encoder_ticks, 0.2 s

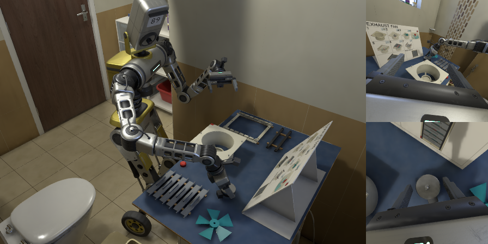R joints 67 55 -74 69 -92 58 -20, 587 -370 885, 39 21 -89, 49 -87 1, 78. L joints 22 2 -4 122 67 -77 148, 450 23 1105, 41 -91 -10, -91 -41 -1, 110. Torso joints 422. Base. Camera 722 -1214 1810, -30 76 -58, 94 35 -1
2814,2679,1212,2833,996,2707,1819,78,2295,2073,2008,3437,2806,1175,3729,110,422,0,0,2048

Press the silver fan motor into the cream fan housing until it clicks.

2827,2653,1216,2780,1028,2755,1725,78,2295,2073,2008,3437,2806,1175,3729,110,422,0,0,2048
